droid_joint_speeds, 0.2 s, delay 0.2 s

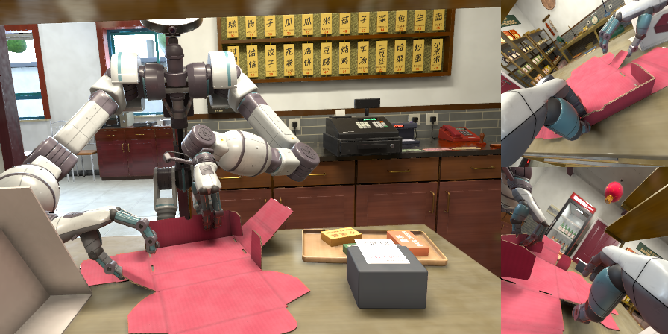R joints 74 25 -44 48 125 -70 -89, 877 -111 66, 11 64 -76, 12 75 64, 70, tips 21 13 153, 30 103 154, 5 103 154. L joints 59 31 -56 119 9 -96 69, 658 59 47, 11 2 -99, -97 -20 -11, 0, tips 21 -49 153, 29 -66 154, 5 -68 152. Torso joints 497. Base. Camera 1620 1 386, -96 18 -19, 19 98 -4

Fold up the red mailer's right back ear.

[0.40, -0.27, -0.35, -0.32, -0.15, -0.14, 0.09, 0.42, 0.000, 0.000, 0.000, 0.000, 0.000, 0.000, 0.000, 0.000, 0.000, -0.01, 0.01, 0.00, 0.00, 0.00, 0.00, 0.00, 1.00, 0.000, 0.000, 0.000, 0.000, 0.000, 0.000, 0.000, 0.000, 0.000, 0.002, 0.000, 0.000, 0.00]
